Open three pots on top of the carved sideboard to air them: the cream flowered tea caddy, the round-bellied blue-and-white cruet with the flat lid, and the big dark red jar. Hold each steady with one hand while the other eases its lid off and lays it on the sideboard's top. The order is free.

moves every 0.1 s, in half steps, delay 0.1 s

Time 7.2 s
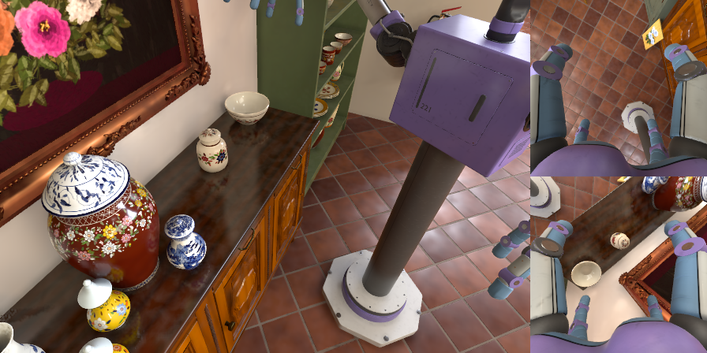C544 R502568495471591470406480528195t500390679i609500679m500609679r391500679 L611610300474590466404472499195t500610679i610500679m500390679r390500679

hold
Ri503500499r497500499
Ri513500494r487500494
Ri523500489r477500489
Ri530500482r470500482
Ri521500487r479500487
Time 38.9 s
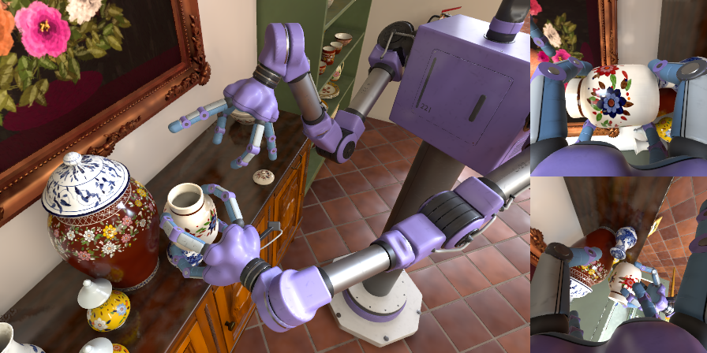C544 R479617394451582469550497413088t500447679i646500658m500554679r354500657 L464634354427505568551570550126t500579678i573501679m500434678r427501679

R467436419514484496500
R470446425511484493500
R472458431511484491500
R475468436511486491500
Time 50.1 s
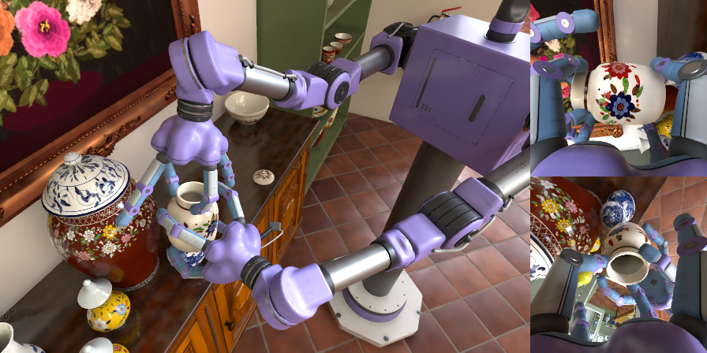C544 R463618355479595478572500431047t500466677i621500675m500532677r371500671 L464634354427506568549575545144t500584679i581500679m500420679r419500679

Rt500525487m500465480r499500499 Li499500500m500505500
Ri498500501m500464479 Lm500505500
Rt500526486i498500501m500463478 Lm500505500
L500500500500500500500m500505500
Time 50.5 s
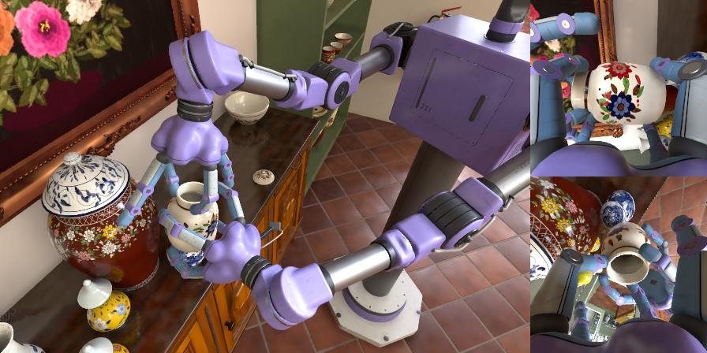C544 R463618355479595478572500431046t500466677i618500676m500532677r373500673 L464634354427506568549575545137t500584679i581501679m500427679r419499679

Ri498500501r497500498 Lm500505500
Lm500505500
Lm500505500
Lm500505500
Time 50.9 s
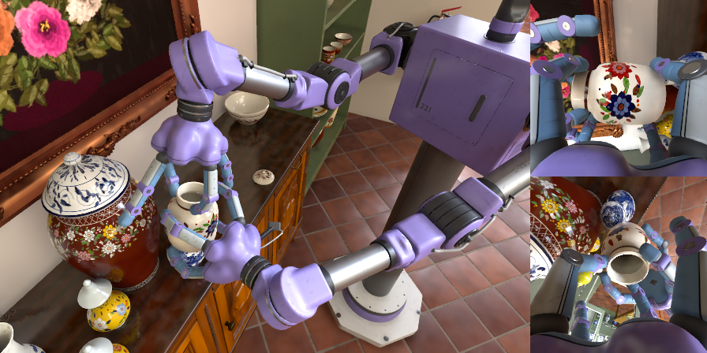C544 R463618355479595478572500431046t500466677i616500677m500532677r374500673 L464634354427507568549575545131t500584679i581501679m500433679r419499679

Lm500505500
Lm500505500
Lm500505500
Lt500491500i491499500m500507499r509501500
Lt500477499i472498498m500524494r528501498
Lt500465496i455498493m500540487r545501493
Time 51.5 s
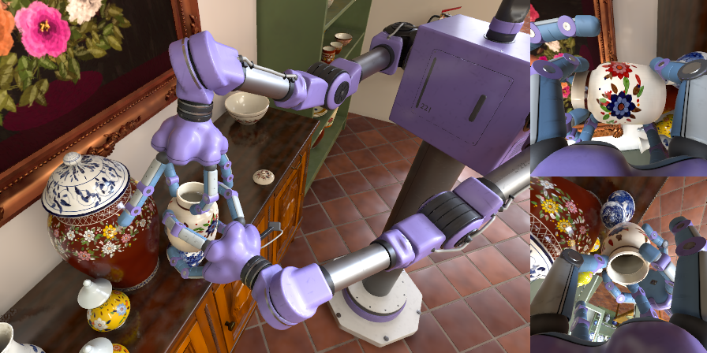C544 R463618355479595478572500431046t500466677i616500677m500532677r374500673 L464634354427507568549575545125t500583679i581502679m500438679r420500679

Lt500463495i455497491m500545483r550502490
Li462493492m500546483r549504489
R500498502500500500500m499461476 Li464491492r548508489
Li464489492r547510489
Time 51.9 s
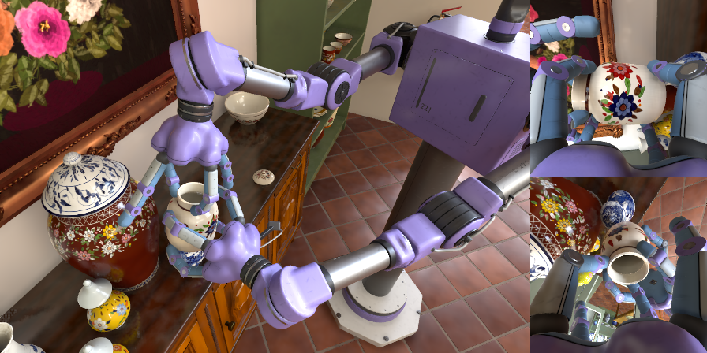C544 R463618355479595478572500431046t500467677i616500677m500533678r374500673 L464634354427507568549575545118t500578679i570506679m499440678r424494679

hold
R500496502 Li464488492r547511489
hold
Rt500519491m500469483r498500499 Li464486492r547512489
Rt500506497m500489495r499500500
Rt500499500m500501500 Li464485492r548514489
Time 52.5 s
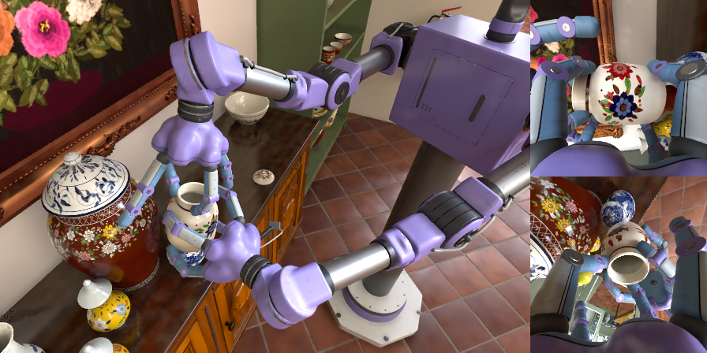C544 R463618355479595478572500431047t500467677i616500677m500533678r373500673 L464634354427507568549575545118t500578679i570505679m498440678r424495679

Rt500497500m500503500
Rt500495500m500504500 Li465484491r547514489
Rt500481501i514500492m501517500r491500494
Rt500478501i517500491m501527499r485500489 Li467484492m505544484r548514489
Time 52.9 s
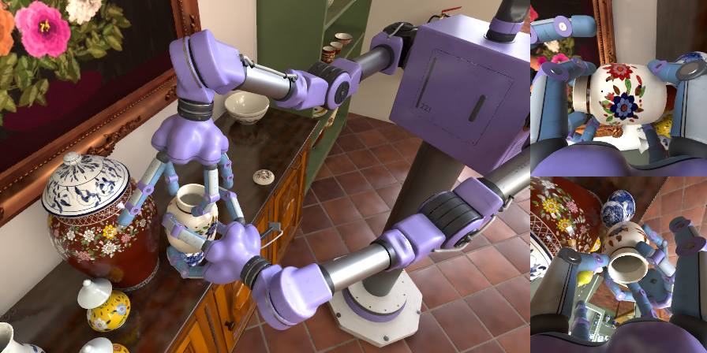C544 R463618355479595478572500431058t500461677i617500676m499539679r374500673 L464635354427507568549575545118t500578679i568503678m495441678r422497679

Ri517500490m501523499r489500492
Ri515500490m500510500 Lm508544484
Rt500497500i513500490m500500501r495500496
Rr495500496
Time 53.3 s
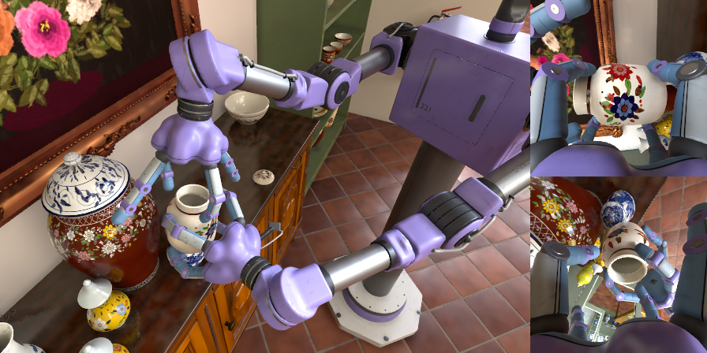C544 R463618355479595478572500431101t500441678i639500663m500562678r363500666 L464634354427507568549575545118t500578679i567503678m494441678r421498679

Rm500498500r495500496 Lt499465494i468484492
Ri502500498r495500495
Rr495500495
Lt499466495i468483492m509544484r549514489
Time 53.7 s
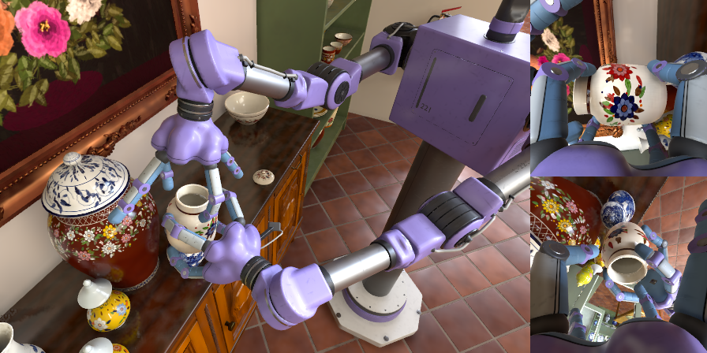C544 R463618355479595478572500431100t500440678i645500658m500560679r359500662 L464634354427507568549575545118t500578679i567503678m494441678r421498679

Rr497500497
R500498500 Lt499466495i468482492m510544484r549515489
R504484504r497500497 Lt499466495
R507468507r494500494 Lt499465495
R509460509 Lt499465495
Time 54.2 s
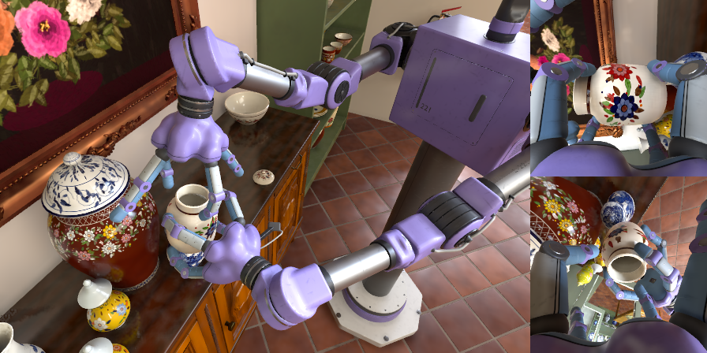C544 R464615355479595478572500431100t500440678i646500658m500560679r361500664 L464634354427507568549575545118t500578679i567502678m494441678r421498679

R509460509 Lt499466495i468481492m511544484r549516489
R507462507 Lt499466495
R507466507 Lt498466495
R504480504 Lt498465495i469481492m512544484
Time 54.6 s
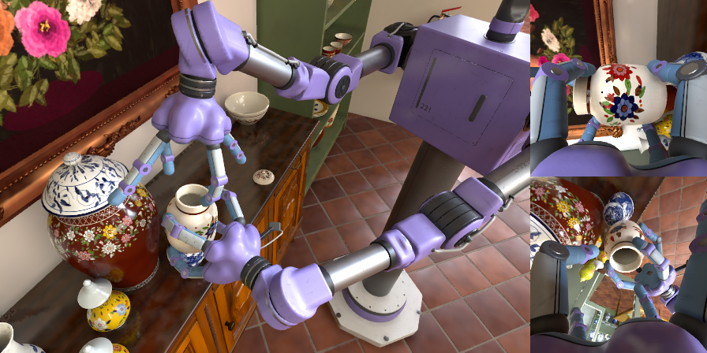C544 R465607357479595478572500431100t500440678i646500658m500560679r360500663 L464634354427507568549575545118t500578679i567502678m494441678r421498679

Lt498465495
R500500500 Lt498465495
Lt498466494i469480492m513544483
Lt498466494r549517488
R500504500t500504500m500495500 L500498500502500496500t498466494
R500512500500502500500 L502496500503500490500t498466495i469479492m513544484
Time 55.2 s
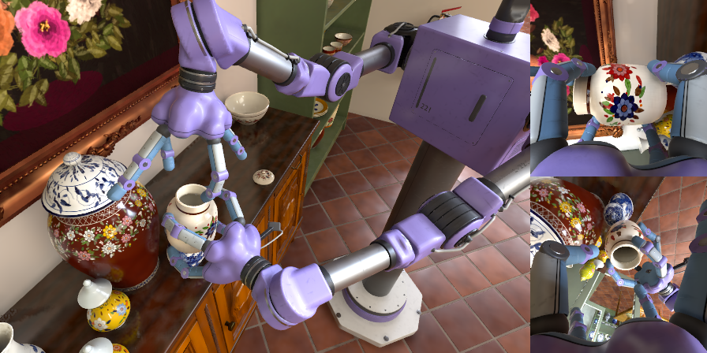C544 R466606357479595478572500431100t500440678i646500658m500560679r360500663 L464634354427507568549575545118t500578679i568502678m495440678r421498679

R500518498500504500500t500504500m500495500 L502496500504500483500t498466495
R502520498500504500500t500504500m500496500 L502496498506500481500t498466495
R502520500500504500500t500506499i498500502m500490498r495500496 L502496498506500481500t498466495m514544484
R500520500500504500500t500502500i501500500m500499500r494500495 L502498498506500481500t498466495i469478492r549518489
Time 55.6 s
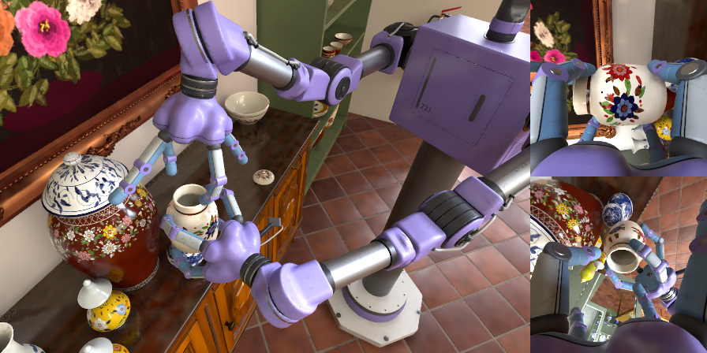C544 R466609357479595478571500429089t500445678i646500658m500554679r360500663 L464634354428512568556568547118t500578679i568502678m495440678r421498679

R500518500500504500500t500507499i497500502m500490498r496500497 L502498498505500487500t498466495
R502516500500504500500t500499501i501500499m500504501r497500497 Lt498466494m514543484r549518488
R502510500i502500498m500504501 L500498500500500498500t498466494
Lt498466494m515543484
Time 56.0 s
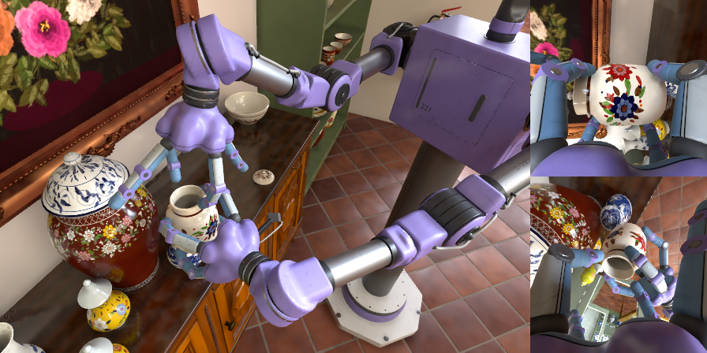C544 R466613357478595479569500427076t500451678i642500661m500547678r356500659 L465634353429517569562561550118t500578679i568502678m495440678r421498679

Lt498466494i469478491
Lt498466494i469477491
Lt498466494r549519488
R500502500 Lt498466495m515543485
R498510496 Lt498466495
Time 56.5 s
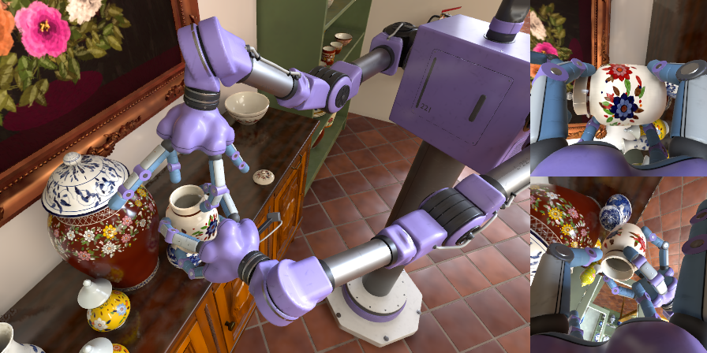C544 R466613357478595479568500427085t500448679i644500659m500552679r354500658 L465634354429517568563560549118t500578678i568502678m495440678r421498679

R495520494 Lt498466495m516543485
R493524495 Lt498466495i468477491m516544484
R494522497 Lt498466495
R496512498 Lt498466495i468476491m516543484
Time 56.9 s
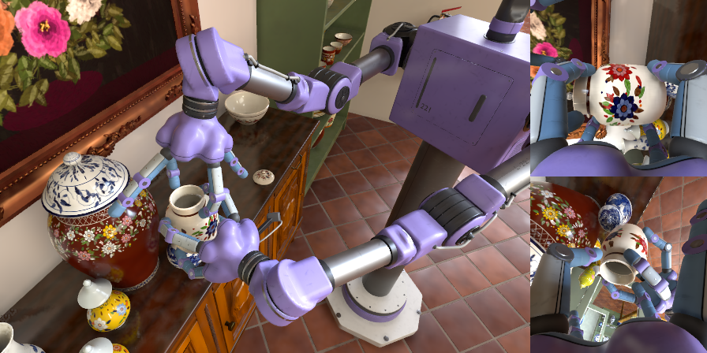C544 R465618356478595479568500427085t500448679i644500659m500552679r354500658 L465634354429517568563561549118t500578679i567502678m495440678r421498679

Lt498466495
Lt498466495
Lt498466495
Lt498466495m517543485r549520488
Rt500505500i502500498m500495500 Lt498466495
Lt498466494i468475490
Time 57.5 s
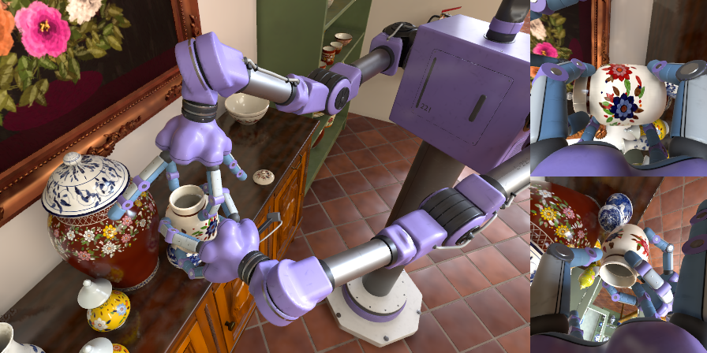C544 R464619356478595479568500427085t500448679i644500659m500552679r354500658 L465634354429517568563561549118t500578679i568501678m495440678r421498679

Rt500505500m500495500 Lt498466495m517544484
Rt500505500m500495500 Lt498466495
Rt500505500m500495500 Lt498466494m518543484
Rt500505500m500495500 Lt498466494
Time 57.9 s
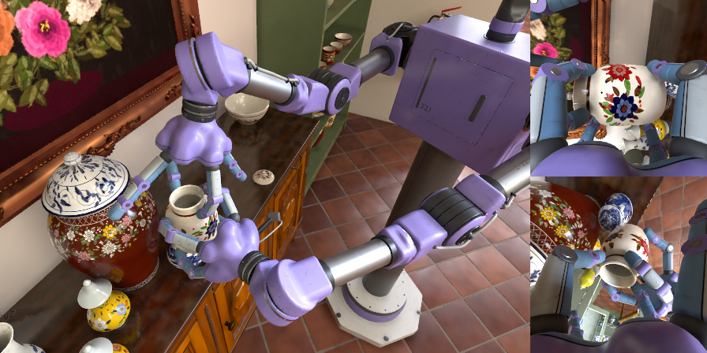C544 R464619356478595479568500427071t500455679i643500660m500546679r354500658 L465634354429517568563561549118t500578678i567501678m495440678r421498679

Rt500499500m500495500 Lt498466494
Rt500501499m500499499 Lt498466495
Rt500513495i501500499m500483493r503500503 Lt498466495
Rt500525490i497500502m500469485r508500506 Lt498466495
Rt500531485i494500505m500459478 Lt498466495
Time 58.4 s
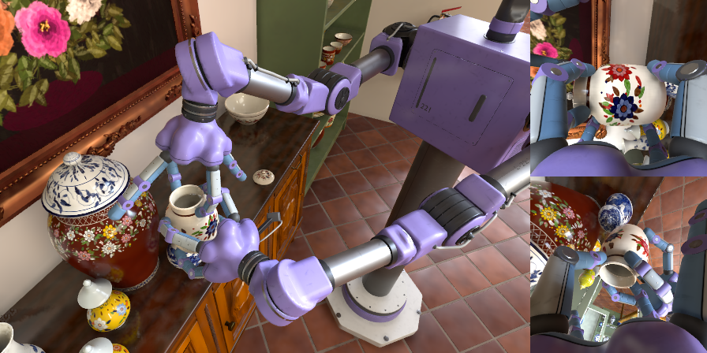C544 R464619356478595479568500427065t500458678i642500661m500542678r355500659 L465634354429517568562561549118t500578678i568501678m495440678r421498679

Ri493500506r508500506 Lt498466495
R502500498i495500504r508500506 Lt498466495m519543485
Rt500528486i495500503r508500505 Lt498466495
Ri496500503r508500505 Lt498466495m519543484
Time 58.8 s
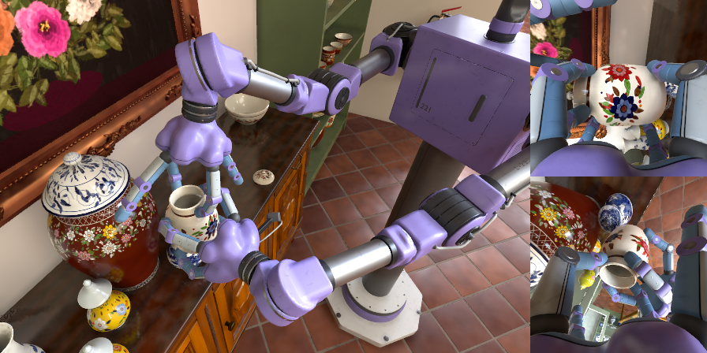C544 R464619356478595479568500427063t500459678i633500668m500542678r367500667 L465634353429517568562560550118t500578678i568501678m495440678r421498679

Rr508500505 L500498502500500500500t498466495r549521488
Ri501500499r508500505 Lt498466495
Rr509500505 Lt498466495m519543484
Rr508500504 Lt498466495
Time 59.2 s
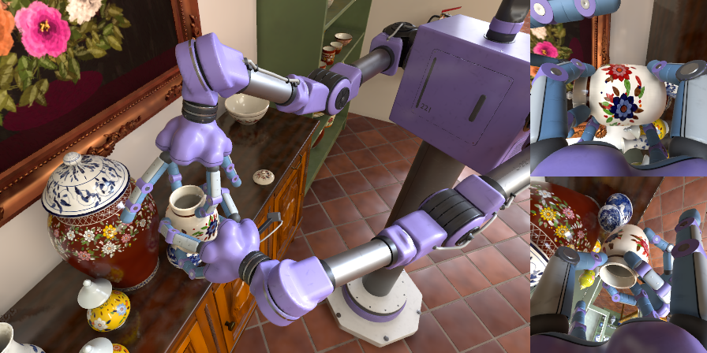C544 R464619356478595479568500427063t500459678i627500672m500542678r377500673 L465634353429517568562560550118t500578678i568501678m495440678r421498679

R500500500 Lt498466495
Lt498466495m520543484
Rr502500501 Lt498466495
Lt498466495
Lt498466495
Lt498466495
Lt498466495
Lt498466495
Lt498466495
Lt498466495m521543484
Lt499474497i473484494m513536489r541513492
Lt499491500i491496499m504512498r513504500
Lt500501500i501500500m500499500r499500500
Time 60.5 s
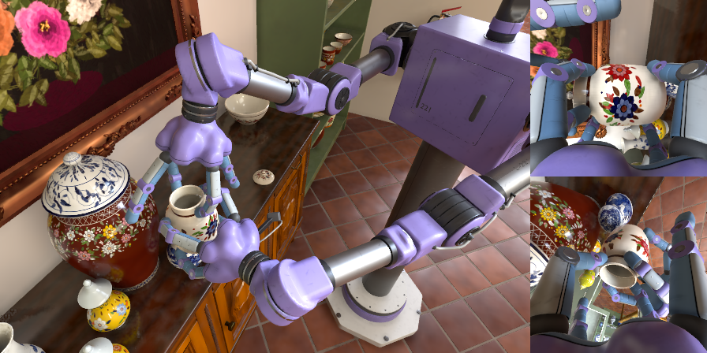C544 R464619356478595479568500427063t500459678i624500674m500542678r384500677 L465634353429517568562560550118t500578678i568501678m495440678r421498679

Lt500503500i503499500m501497500r497500500
Lt500505500i505498500m501495500r496500500
Lt500511500i519498500m504475500r491502500
Lt500510500i520498500m504478500r490503500
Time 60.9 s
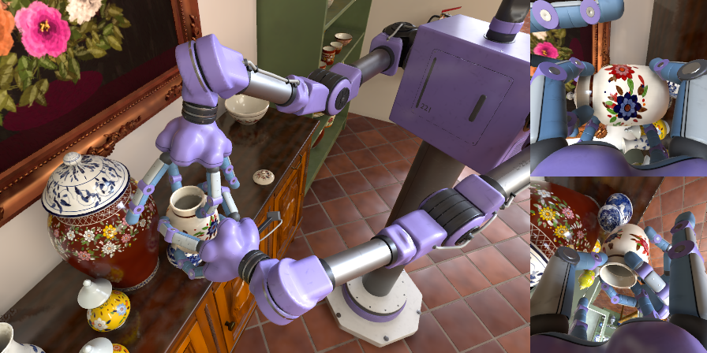C544 R464619356478595479568500427062t500460678i624500674m502542678r384500677 L464634354429517568562561550128t500583679i572501679m495435679r416498679

Lt500502500i512499500r497502500
Rm496459478 Lt500495500i501500500r504501500
Lm501499500r506500500
hold
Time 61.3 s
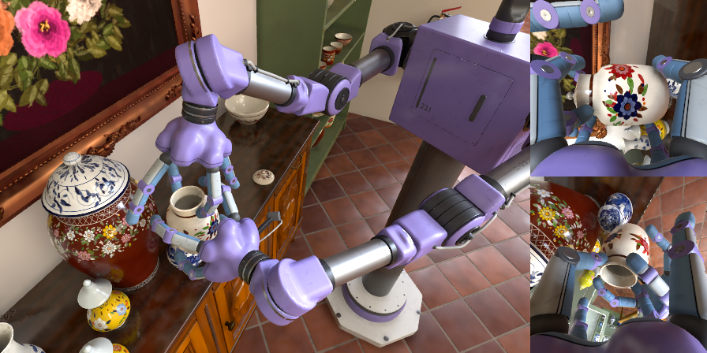C544 R464619356478595479568500427062t500459678i624500674m502542678r384500677 L465634354429517568562560550150t500585679i586500679m499415679r413500679

Lr502500500
hold
hold
hold
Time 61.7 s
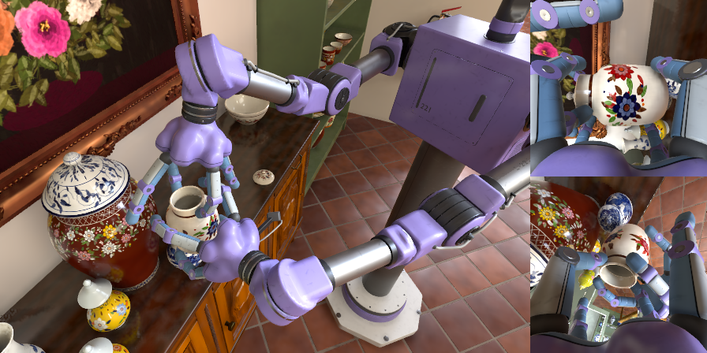C544 R464619356478595479568500427062t500459678i624500674m501542678r384500677 L465634354429517568562560550150t500585679i586500679m500415679r415500679

hold
hold
L500504500
L500506500
hold
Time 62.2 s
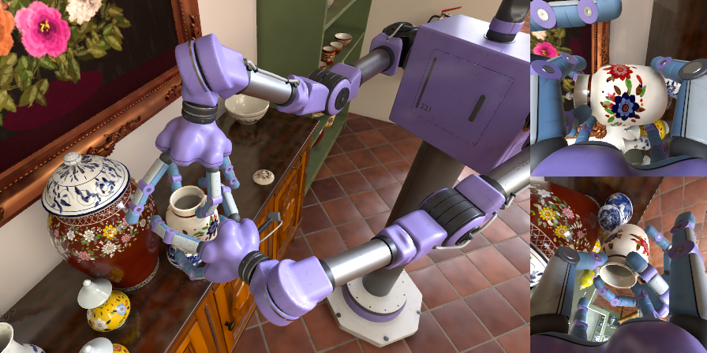C544 R464619356478595479568500427062t500459678i624500674m501542678r384500677 L465635354429517568562560550150t500585679i585500679m500415679r415500679

hold
hold
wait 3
L500502500
hold
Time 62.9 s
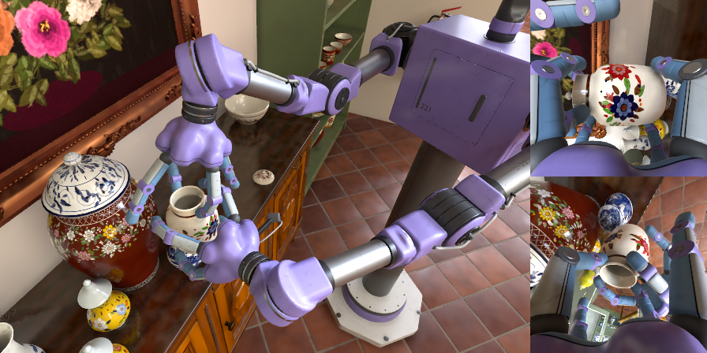C544 R464619356478595479568500427062t500459678i624500674m501542678r384500677 L465635354429517568562560550150t500585679i585500679m500415679r415500679

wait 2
Rm496459478 Lt500508500i507500500m500492500r493500500
hold
Lr494500500
hold
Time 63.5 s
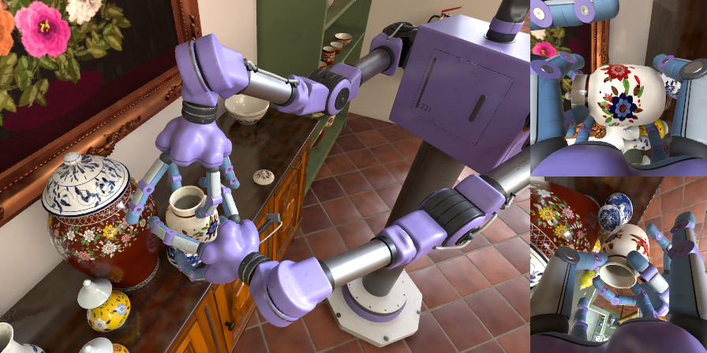C544 R464619356478595479568500427062t500459678i624500674m500542678r384500677 L464635354429517568562560550162t500591679i590500679m500409679r410500679

hold
hold
hold
hold
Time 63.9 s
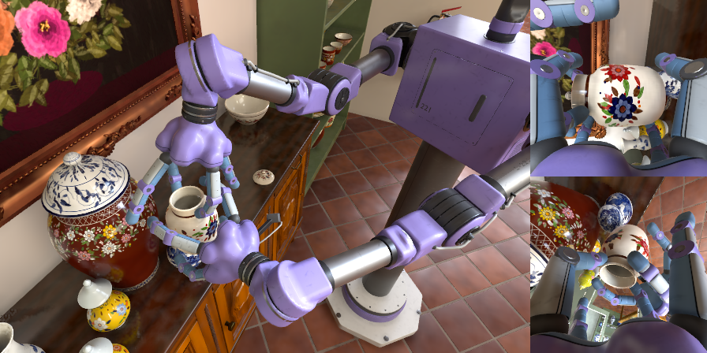C544 R464619356478595479568500427062t500459678i624500674m500542678r384500677 L464635353429517568562560550165t500593679i592500679m500408679r408500679

L506498497
L513496489
L520494480
L527492475
